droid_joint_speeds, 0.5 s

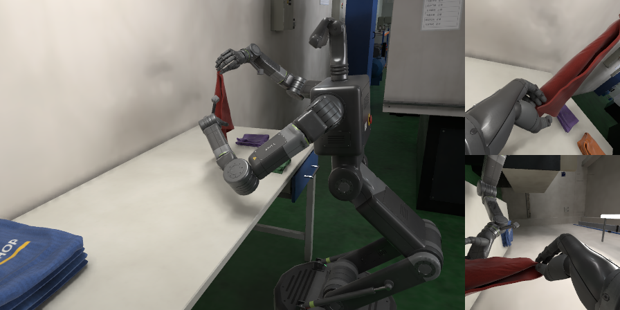R joints 86 41 -46 91 126 -55 -84, 542 -67 1197, 59 65 -48, -47 76 45, 0, tips 16 39 124, 22 52 126, 5 51 125, -13 47 121, -27 49 110. L joints 53 31 -42 100 84 -44 51, 525 -17 978, -24 -91 -34, -97 25 0, 31, tips 15 -24 125, 21 -70 125, 4 -70 126, -13 -71 122, -28 -73 109. Torso joints 229. Base. Camera -205 1444 1405, 40 -85 -33, -91 -41 -3

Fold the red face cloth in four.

[0.00, 0.00, 0.00, 0.00, 0.00, 0.00, 0.00, 1.00, 0.000, 0.000, 0.000, 0.000, 0.000, 0.000, 0.000, 0.000, 0.000, 0.000, 0.000, 0.000, 0.000, 0.000, 0.000, -0.01, -0.02, -0.02, 0.02, -0.06, 0.02, 0.04, 0.67, 0.000, 0.000, 0.000, 0.000, 0.000, 0.000, 0.000, 0.000, 0.000, 0.000, 0.000, 0.000, 0.000, 0.000, 0.000, 0.000, 0.000, 0.000, 0.000]
